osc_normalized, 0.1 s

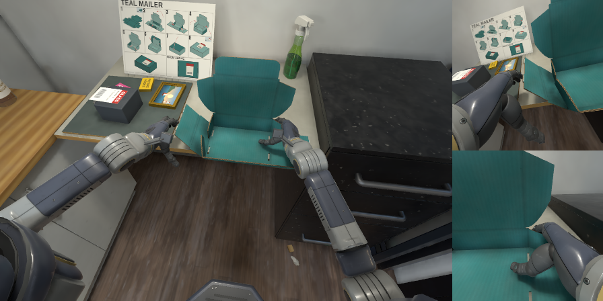R 631 -67 919, 42 56 -72, 90 -33 27, 66, tips 28 7 124, 21 88 125, 4 87 125, -12 83 122, -27 87 110. L 518 227 950, 28 -34 -90, -95 -23 -21, 96, tips 16 25 115, 21 -119 115, 4 -120 117, -13 -121 113, -28 -114 95. Base. Head 8 52. Camera 105 12 1475, 61 8 -79, 14 -99 0

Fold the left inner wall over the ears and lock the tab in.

[0.000, 0.000, 0.000, 0.000, 0.000, 0.000, -0.39, 0.000, 0.000, 0.000, 0.000, 0.000, 0.000, 0.000, 0.000, 0.000, 0.000, 0.000, 0.000, 0.000, 0.000, 0.000, 0.007, -0.064, 0.017, 0.015, -0.063, 0.030, -1.00, 0.000, 0.000, 0.000, 0.000, 0.000, 0.000, 0.000, -0.009, -0.007, 0.003, -0.009, -0.009, -0.005, -0.013, -0.011, 0.000, 0.000, 0.000, 0.000, 0.000]
